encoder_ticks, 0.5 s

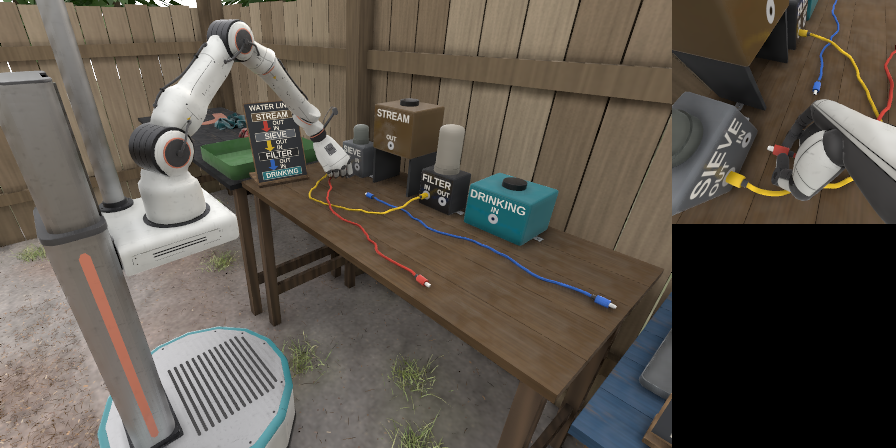R joints -18 43 91 -51 39 144, 772 156 40, 49 38 -79, 3 -91 -41, 1, tips 25 51 153, 26 83 156, 9 65 89, -14 61 79, -32 59 72. Torso joints 527. Base. Camera -156 -961 579, 55 69 -48, 78 -63 -1
1842,2535,3085,1466,2488,3691,1,25,51,153,26,83,156,9,65,89,-14,61,79,-32,59,72,527,0,0,2048

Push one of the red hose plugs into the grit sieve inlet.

1837,2580,3013,1482,2535,3683,0,26,67,146,29,66,148,9,66,86,-15,62,77,-32,60,70,527,0,0,2048
